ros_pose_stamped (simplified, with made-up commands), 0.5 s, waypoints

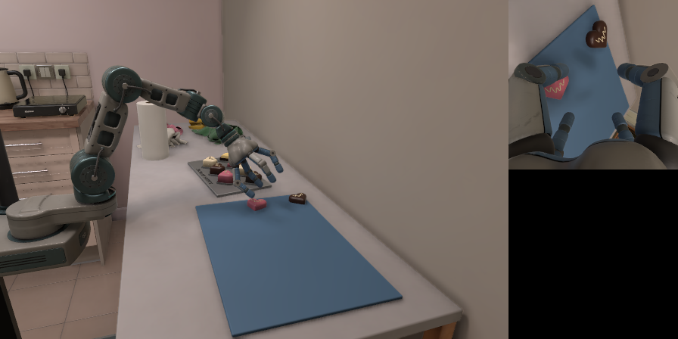R 733 -78 105, 54 -41 -74, 1 -87 49, 106, tips 0 -63 158, 63 0 158, 0 63 157, -62 0 157. Base. Camera 394 -1010 517, 29 89 -35, 95 -30 1
pose: {position: {x: 0.7332, y: -0.0779, z: 0.1049}, orientation: {x: 0.929, y: 0.074, z: 0.273, w: 0.240}}
gripper: {position: 0.1065}
thumb: {thumb_x: 0.0000, thumb_y: -0.0628, thumb_z: 0.1576}
index: {index_x: 0.0626, index_y: 0.0000, index_z: 0.1576}
middle: {middle_x: 0.0000, middle_y: 0.0627, middle_z: 0.1575}
ring: {ring_x: -0.0624, ring_y: 0.0000, ring_z: 0.1575}
base: {forward: 0.0000, left: 0.0000, turn_left: 0.000}

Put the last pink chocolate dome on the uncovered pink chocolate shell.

pose: {position: {x: 0.7341, y: -0.0612, z: 0.1068}, orientation: {x: 0.857, y: 0.389, z: 0.316, w: 0.121}}
gripper: {position: 0.1072}
thumb: {thumb_x: 0.0000, thumb_y: -0.0631, thumb_z: 0.1576}
index: {index_x: 0.0632, index_y: 0.0000, index_z: 0.1576}
middle: {middle_x: 0.0000, middle_y: 0.0633, middle_z: 0.1575}
ring: {ring_x: -0.0630, ring_y: 0.0000, ring_z: 0.1574}
